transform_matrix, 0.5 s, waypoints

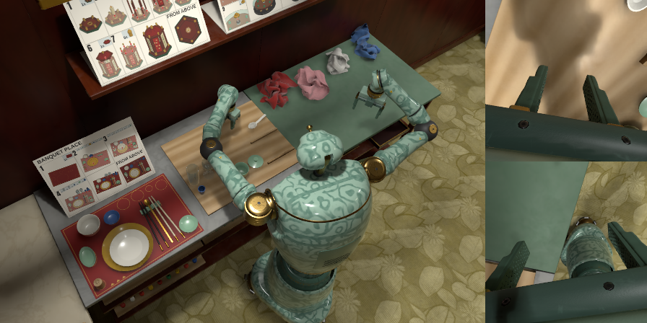R 413 -416 233, 1 0 -100, -76 -66 -1, 99. L 657 160 94, -1 1 -100, -83 -55 0, 45. Base. Camera -455 572 1627, 49 -22 -84, -36 -93 3
right matrix: 0.655 -0.755 0.015 0.413 -0.755 -0.655 -0.001 -0.416 0.010 -0.011 -1.000 0.233; gripper: 0.099
left matrix: 0.553 -0.833 -0.006 0.657 -0.833 -0.554 0.007 0.160 -0.009 0.001 -1.000 0.094; gripper: 0.045
base: 0.000 0.000 0.000

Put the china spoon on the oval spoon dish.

right matrix: 0.655 -0.755 0.015 0.413 -0.755 -0.655 -0.001 -0.416 0.011 -0.011 -1.000 0.233
left matrix: 0.553 -0.833 -0.006 0.657 -0.833 -0.553 0.007 0.161 -0.009 0.001 -1.000 0.094
base: 0.000 0.001 -0.076
